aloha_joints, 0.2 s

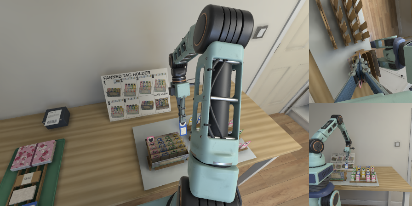R joints 24 41 13 93 -15 76 -94, 411 -140 209, -49 0 -87, -87 1 49, 0. Torso joints 444. Base. Head -15 45. Camera -1 114 783, 68 -18 -71, -26 -97 0
[0.421, 0.716, 0.221, 1.629, -0.259, 1.326, -1.649, 0.00, 0.444, 0.000, 0.000, 0.000, -0.263, 0.787]

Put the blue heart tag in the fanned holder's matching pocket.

[0.320, 0.854, 0.235, 1.431, -0.234, 1.491, -1.580, 0.00, 0.444, 0.000, 0.000, 0.000, -0.261, 0.786]
